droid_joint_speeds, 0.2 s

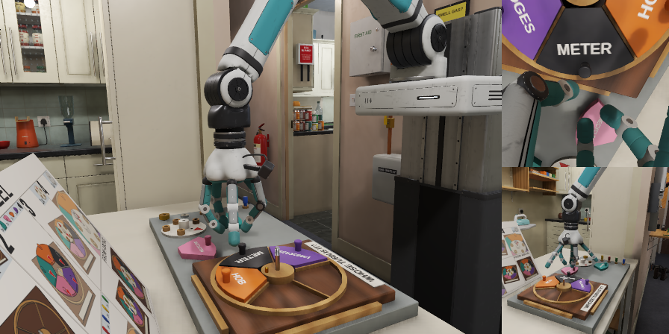R joints -8 51 95 0 33 45, 612 82 106, 0 0 -100, 79 -61 0, 32, tips 0 -24 146, 112 -36 130, 14 19 146, -14 19 146, -112 -36 130. Torso joints 838. Base. Camera 827 670 319, -39 -90 -16, -92 40 -3

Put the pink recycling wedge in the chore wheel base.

[0.42, 0.09, -0.22, -0.01, 0.12, 0.61, 0.80, 0.000, 0.000, 0.000, 0.000, 0.000, 0.000, 0.000, 0.000, 0.000, 0.000, 0.000, 0.000, 0.000, 0.000, 0.000, 0.000, 0.000, 0.000, 0.00]
